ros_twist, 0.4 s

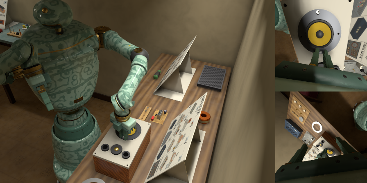R 400 -226 368, 42 2 -91, -89 19 -40, 96. L 560 9 145, 0 1 -100, 99 17 0, 15. Base. Camera 1134 -411 963, -59 52 -62, 66 75 0

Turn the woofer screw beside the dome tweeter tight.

right_twist: {linear: {x: 0.000, y: 0.000, z: 0.000}, angular: {x: 0.00, y: 0.00, z: 0.00}}
right_gripper: {position: 0.096}
left_twist: {linear: {x: -0.001, y: 0.001, z: -0.005}, angular: {x: 0.00, y: -0.02, z: 1.68}}
left_gripper: {position: 0.015}
cmd_vel: {linear: {x: 0.000, y: 0.000}, angular: {z: 0.000}}
